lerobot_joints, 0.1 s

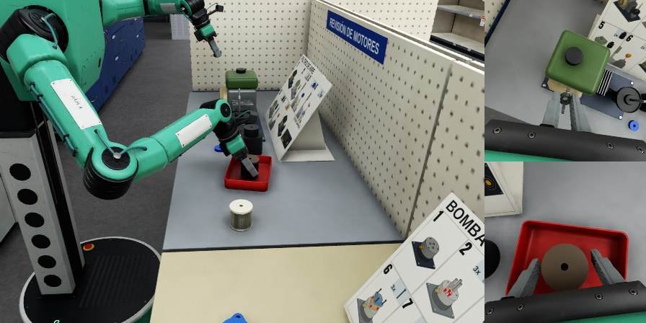R joints 42 40 -60 106 -148 74 51, 626 -188 40, 51 6 -86, 11 -99 0, 78. L joints 84 70 -79 128 -112 86 71, 532 338 266, 43 8 -90, 23 -97 2, 16. Torso joints 732. Base. Camera 526 -1236 614, 6 88 -47, 100 -7 1
{"right_j1.pos": 42.2, "right_j2.pos": 40.0, "right_j3.pos": -60.3, "right_j4.pos": 106.0, "right_j5.pos": -148.4, "right_j6.pos": 74.2, "right_j7.pos": 51.3, "right_grip.pos": 71, "left_j1.pos": 83.8, "left_j2.pos": 70.1, "left_j3.pos": -78.7, "left_j4.pos": 127.6, "left_j5.pos": -112.4, "left_j6.pos": 85.9, "left_j7.pos": 70.8, "left_grip.pos": 14, "t1.pos": 731.9, "forward.pos": 0.0, "left.pos": 0.0, "turn_left.pos": 0.0}

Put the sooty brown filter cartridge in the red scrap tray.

{"right_j1.pos": 42.6, "right_j2.pos": 40.6, "right_j3.pos": -59.8, "right_j4.pos": 107.7, "right_j5.pos": -147.7, "right_j6.pos": 75.7, "right_j7.pos": 51.6, "right_grip.pos": 71, "left_j1.pos": 83.8, "left_j2.pos": 70.1, "left_j3.pos": -78.7, "left_j4.pos": 127.7, "left_j5.pos": -112.5, "left_j6.pos": 85.9, "left_j7.pos": 70.8, "left_grip.pos": 0, "t1.pos": 732.0, "forward.pos": 0.0, "left.pos": 0.0, "turn_left.pos": 0.0}
